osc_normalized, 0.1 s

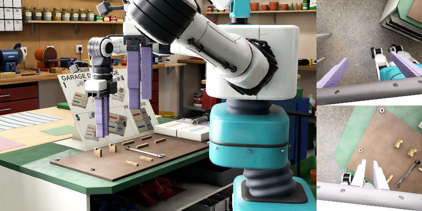R 471 -137 119, 0 0 -100, -15 -99 0, 20. L 280 220 283, 0 0 -100, 0 -100 0, 128. Base. Camera 85 1201 437, 16 -97 -17, -99 -16 0

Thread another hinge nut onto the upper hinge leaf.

[0.038, 0.065, -0.073, -0.001, 0.001, 0.076, 0.68, 0.000, 0.000, 0.000, 0.000, 0.000, 0.000, -1.00, 0.000, 0.000, 0.000]
